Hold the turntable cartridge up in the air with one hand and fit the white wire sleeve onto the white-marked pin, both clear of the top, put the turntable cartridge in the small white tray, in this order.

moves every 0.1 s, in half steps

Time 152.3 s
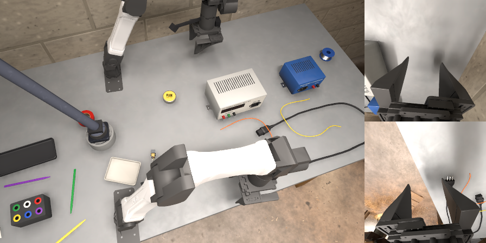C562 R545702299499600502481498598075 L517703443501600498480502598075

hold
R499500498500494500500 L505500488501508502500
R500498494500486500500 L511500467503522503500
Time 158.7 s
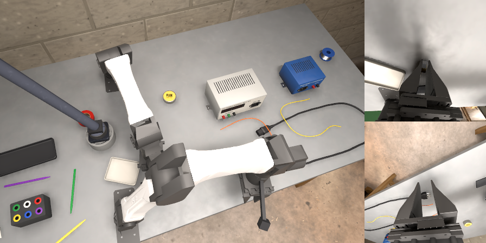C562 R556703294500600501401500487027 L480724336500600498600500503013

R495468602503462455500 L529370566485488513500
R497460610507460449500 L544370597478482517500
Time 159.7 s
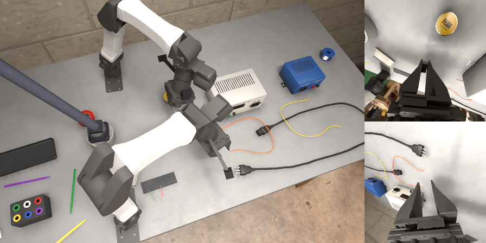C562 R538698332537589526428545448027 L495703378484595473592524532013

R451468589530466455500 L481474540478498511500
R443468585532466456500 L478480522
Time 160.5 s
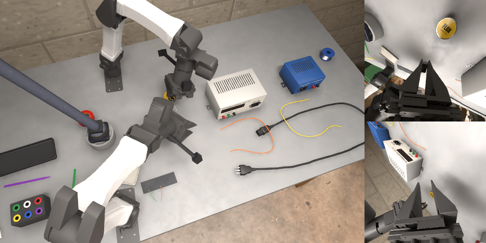C562 R512695352542564564465577446027 L495701381482593467591529531013

R416468548548470474500
R417480549546472479500
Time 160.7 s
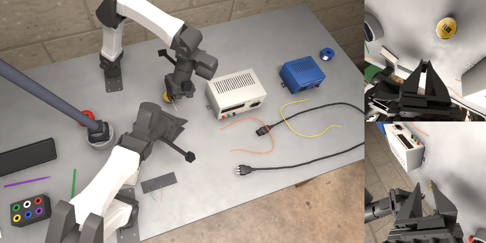C562 R504694355539556573473583451027 L495701381482593467591529531013

R423490554543476484500
R442482562540484487500
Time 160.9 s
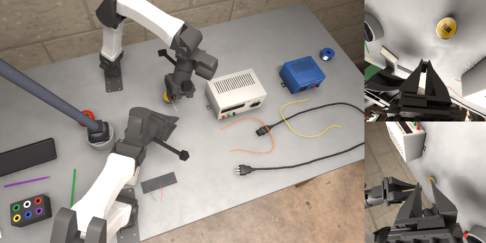C562 R497696358534550580479587455027 L495701381482593467591529531013

R465468570537494492500
R488466567
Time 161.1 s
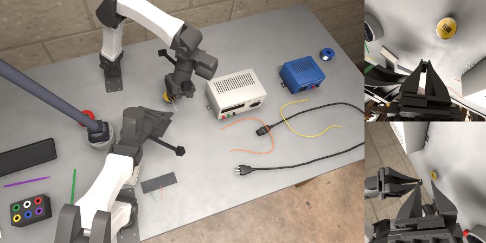C562 R494695363532544584483590460027 L495701381482593467591529531013

R498476553
R503478537
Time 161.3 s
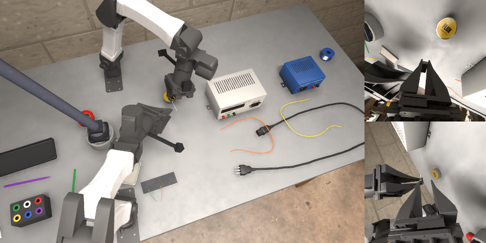C562 R493696366532542585483591461027 L495701381482592467591529531013

hold
hold
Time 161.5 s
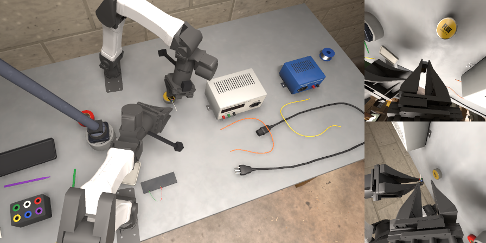C562 R494696367532541585482591463027 L495701381482592467591529531013

R505470515514504498500
hold
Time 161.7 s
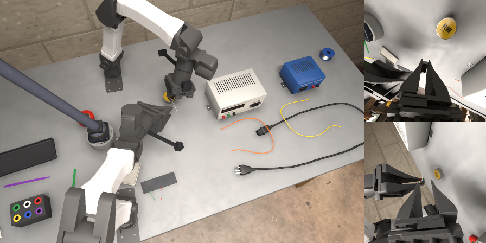C562 R494695367533540586483592464027 L495701381482592467591529531013

hold
R511478528512506498500 L487490506
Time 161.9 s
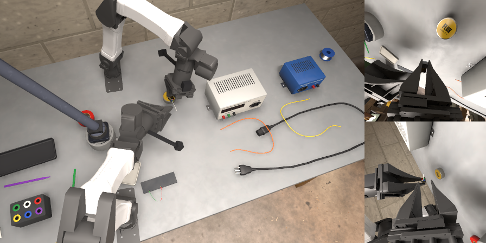C562 R494695368533539586483592465027 L495701381482592467591529531013

R520480542514508498500 L490492503498500501500
R519482555513506496500
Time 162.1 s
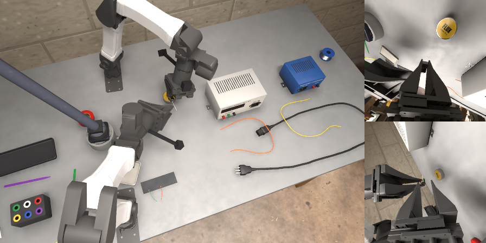C562 R495697369534540585483592464027 L495701381482593467591529531013

R519474559515500495486
R517468553
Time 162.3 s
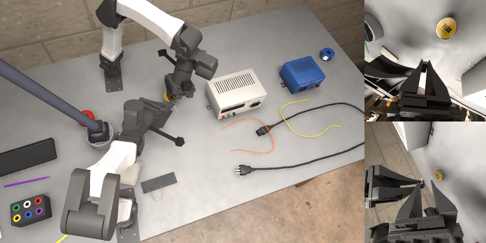C562 R496698373534539585483592465016 L495701381482593467591529531013

R515466546515498495500
R512470538
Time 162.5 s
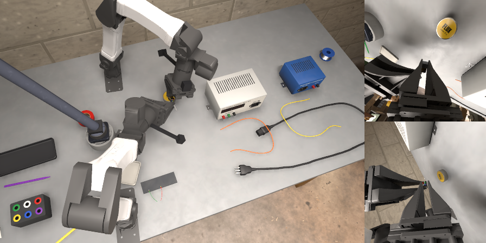C562 R496697374535538586483593466013 L495701381482593467591529531013

R510474532
hold
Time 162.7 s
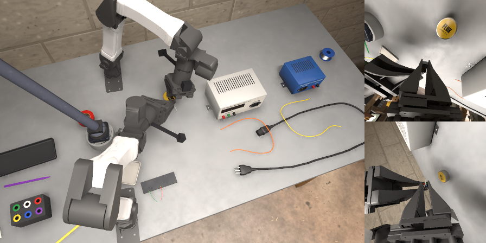C562 R497697376535537586483593467013 L495701381482593467591529531013

hold
hold
hold
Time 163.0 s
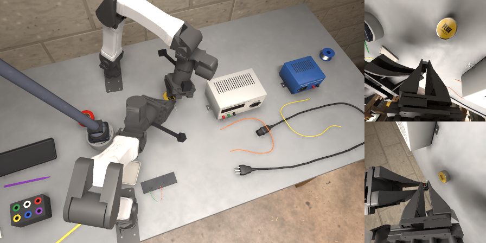C562 R497697376535537586483593467013 L495701381482593467591529531013

R502480514506498498495 L490492503496502501500
R501484510 L492492501494502502500
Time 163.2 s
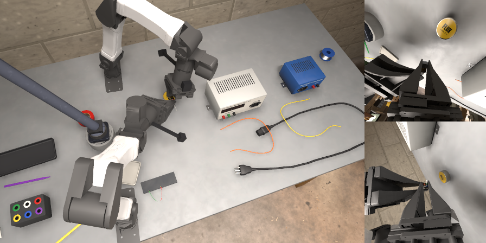C562 R497697376535536586483593467009 L495701381482593467591529531013

hold
L491492499492502502500
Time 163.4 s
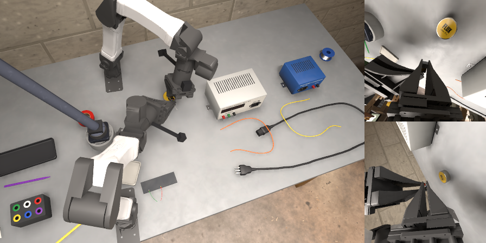C562 R497697376535536586483593467007 L495701381482592466591529531013

L491490499
L491490497490502503500
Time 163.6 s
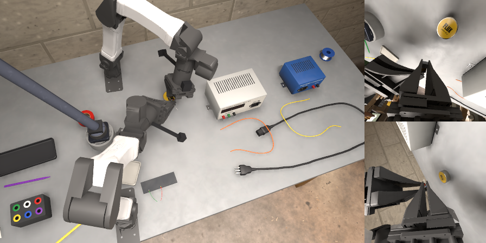C562 R497697376535536586483593467007 L494701381481592466591529530013

hold
L493490498491500505500
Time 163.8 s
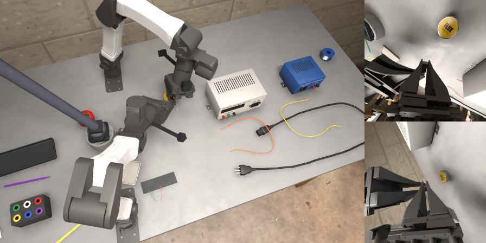C562 R497697376535536586483593467007 L494701380481592465591530530013

hold
hold
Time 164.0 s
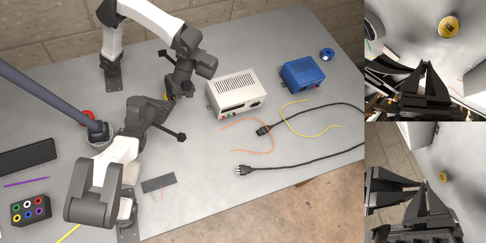C562 R497697376535536586483593467007 L494701380481591464590531530013

L494492500494502502500
hold
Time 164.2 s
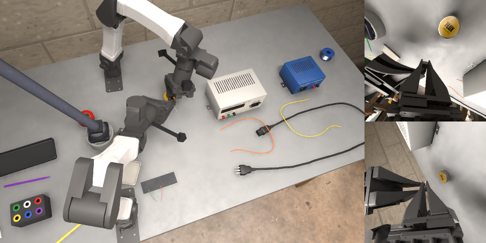C562 R497697376535536586483593467007 L494701380480591464590531530013

R501484510506498498497
hold
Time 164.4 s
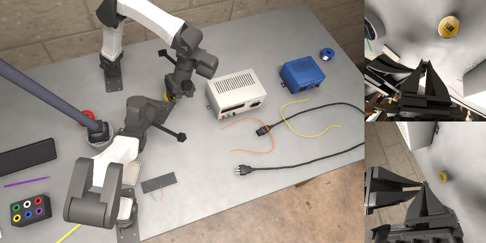C562 R497697376535537586483593467001 L494701380480591464590531530013

R501484510
hold
R501484510506498498497
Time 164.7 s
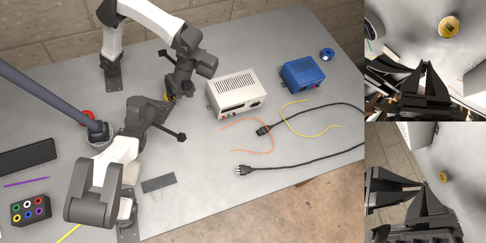C562 R497697376535537586483593467001 L494701380480591464590531530013

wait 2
R505494494499500498500 L493494504499500503500
R507504483495500497500 L494498508503500503500
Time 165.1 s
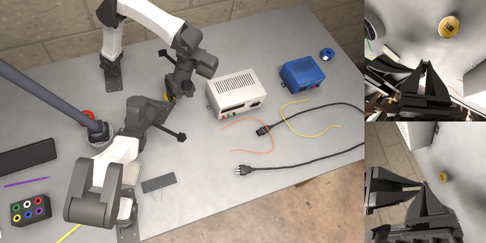C562 R497697376535537586483593467001 L494701380480591464590531530013

R509506476493500498500 L493498513505500503500
R510506474 L492498513
